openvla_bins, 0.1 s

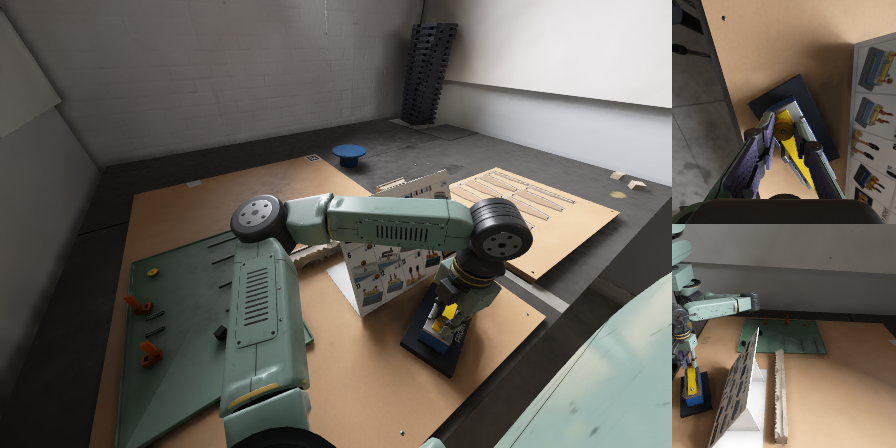R 227 198 479, 0 78 62, -40 -57 72, 24. Base. Camera 576, 0 -79 -62

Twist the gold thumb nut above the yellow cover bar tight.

128 128 128 129 163 156 28 128 128 128
